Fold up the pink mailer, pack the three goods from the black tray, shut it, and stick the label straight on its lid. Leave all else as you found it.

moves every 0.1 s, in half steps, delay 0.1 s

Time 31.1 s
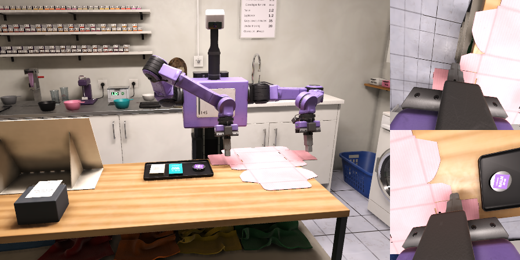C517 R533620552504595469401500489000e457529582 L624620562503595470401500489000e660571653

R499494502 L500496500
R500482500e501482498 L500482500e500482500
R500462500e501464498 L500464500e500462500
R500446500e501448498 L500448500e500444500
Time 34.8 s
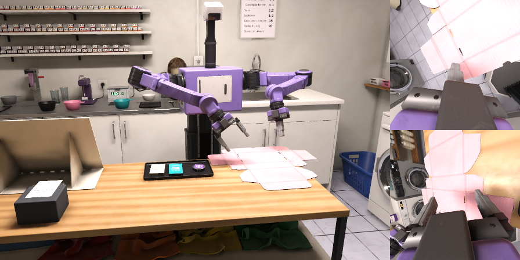C517 R545607555564573477423561478093e437540598 L601614598509588454426537556000e656554685

R471502366511506428500 L359526456477594443500
R473516369510504430500 L356532461476586445500e435508357
R487546402507504447500 L370550478478564458500e431528371
R503570446 L394560492481538473500
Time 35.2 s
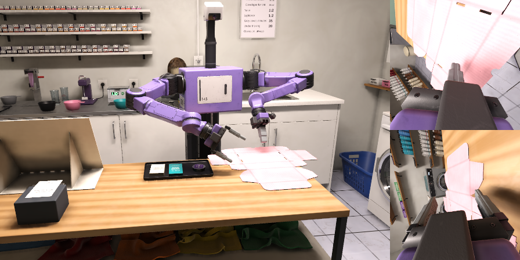C517 R542608534587545480452586485093e431565599 L578619591508579440479560577000e649553662

R513564482501502487500 L434550503
L467528504
hold
hold
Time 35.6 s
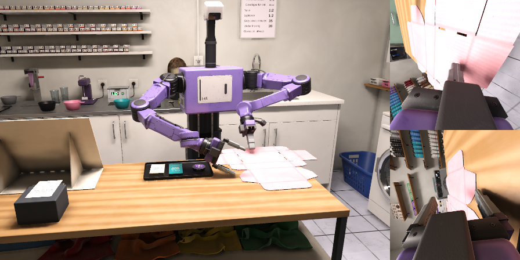C517 R543617529591537479460591486093e436579600 L567626591507575434492566574000e640559648

hold
L497512501
R502500501500502500500 L496522502498502499500
L498528503
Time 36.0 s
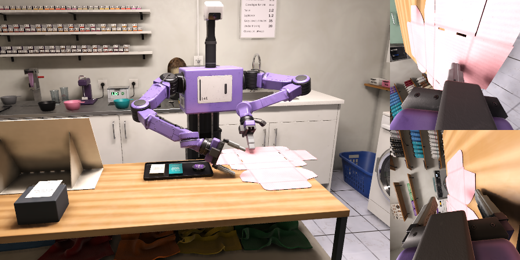C517 R543617529591536479460591486093e436579600 L567627590507575434492567574000e640559647

L499526502
R502498501 L501524503
R508498502 L500522500
R537498500
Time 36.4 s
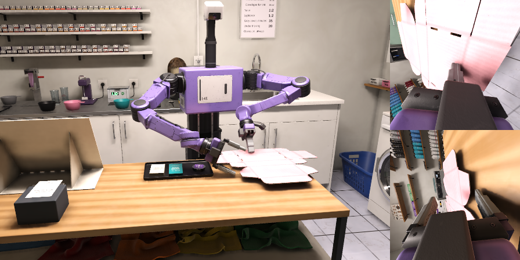C517 R543617530591536478460591486093e436579600 L567631591507574433493567574000e639561647

R571498497e552508481 L500508500
R598498494e574508476
R602498494e580506477 L502498501
R575498497498500499500e560502484 L500480500
